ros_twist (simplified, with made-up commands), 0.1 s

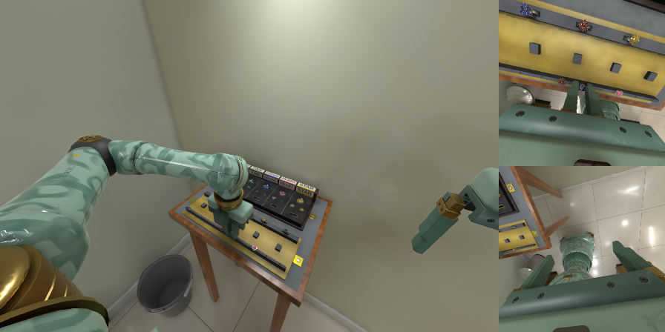R 418 -145 214, 0 0 -100, 0 -100 0, 110. L 393 245 18, 0 0 -100, 0 -100 0, 14. Base. Head 32 34. Camera 173 48 435, 70 45 -55, 54 -84 0

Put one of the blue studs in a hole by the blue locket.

right_twist: {linear: {x: 0.000, y: 0.000, z: 0.000}, angular: {x: 0.00, y: 0.00, z: 0.00}}
right_gripper: {position: 0.110}
left_twist: {linear: {x: 0.072, y: -0.002, z: 0.078}, angular: {x: 0.00, y: 0.00, z: 0.00}}
left_gripper: {position: 0.004}
cmd_vel: {linear: {x: 0.000, y: 0.000}, angular: {z: 0.00}}
head: {pan: 0.00, tilt: 0.00}
